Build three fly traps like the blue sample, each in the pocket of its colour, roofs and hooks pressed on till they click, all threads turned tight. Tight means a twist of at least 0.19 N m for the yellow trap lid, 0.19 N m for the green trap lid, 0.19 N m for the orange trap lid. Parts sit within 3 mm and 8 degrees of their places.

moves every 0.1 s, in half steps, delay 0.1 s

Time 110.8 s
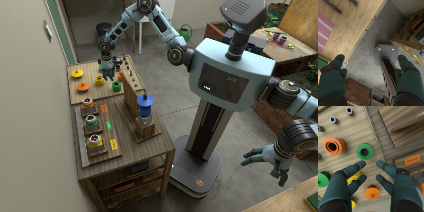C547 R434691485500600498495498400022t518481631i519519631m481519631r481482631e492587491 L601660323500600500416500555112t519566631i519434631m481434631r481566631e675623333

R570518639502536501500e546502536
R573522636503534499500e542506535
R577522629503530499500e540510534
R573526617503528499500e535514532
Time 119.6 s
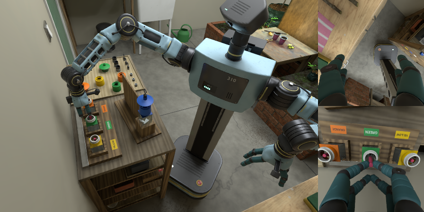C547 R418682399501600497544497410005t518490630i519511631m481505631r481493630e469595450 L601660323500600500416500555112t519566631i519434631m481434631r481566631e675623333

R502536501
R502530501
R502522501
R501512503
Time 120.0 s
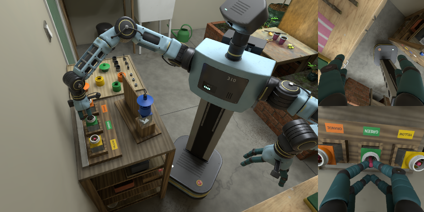C547 R418688399501600497544497410005t518490630i519511631m481505631r481493630e468597449 L601660323500600500416500555112t519566631i519434631m481434631r481566631e675623333

hold
hold
R504500502
hold
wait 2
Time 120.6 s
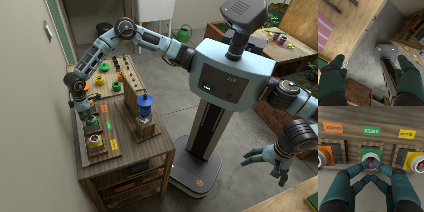C547 R418689400501600497544497410005t518490630i519511631m481505631r481493630e467598448 L601660323500600500416500555112t519566631i519434631m481434631r481566631e675623333

Rt500505498i500490496m500491496r500509496
Rt500502500i500496499m500497499r500503499
Rt500499500i500501500m500501500r500499500
Rt500497500i500503500m500503500r500497500
Ri500503500m500503500r500497500
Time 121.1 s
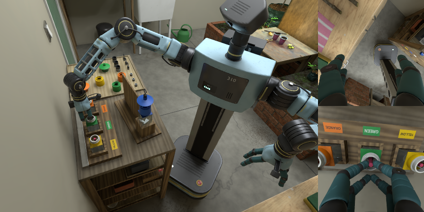C547 R418689400501600497544497410008t518488631i519512631m481506631r481492631e467598448 L601660323500600500416500555112t519566631i519434631m481434631r481566631e675623333

Rt500498500
Rt500498500i500502500
Ri500503500
R501496503t500498500m500501500r500499500
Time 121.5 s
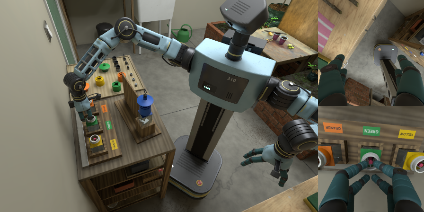C547 R418689399501600497544497410010t518487630i519513631m481508631r481490631e467598448 L601660323500600500416500555112t519566631i519434631m481434631r481566631e675623333

R501478503t500498500i500503500
R500456504t500492501i500508501m500509500r500492500
R499446523t500481500i500518500m500522500r500480500
R498450551t500481500i500520500m500525500r500477500
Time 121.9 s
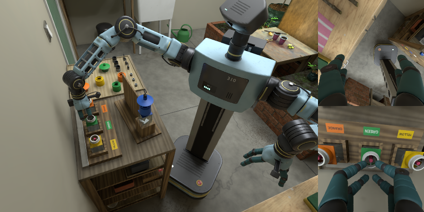C547 R418685400500600497544497410021t518481631i519518631m481513631r481486631e468597449 L601660323500600500416500555112t519566631i519434631m481434631r481566631e675623333

R494466588502498501500t500486500i500515500r500482500
R490482617
R489500636m500505500
R490512645
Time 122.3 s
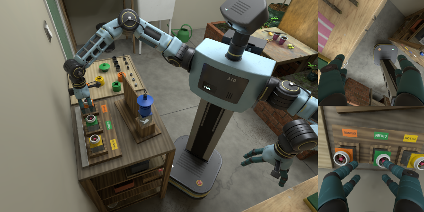C547 R417680413500600497544497410054t518464631i519535631m481534631r481466631e470594459 L601660323500600500416500555112t519566631i519434631m481434631r481566631e675623333

R491520648503498499500
R491524648r500499500
R493526648504498500500
R491526648504498500500
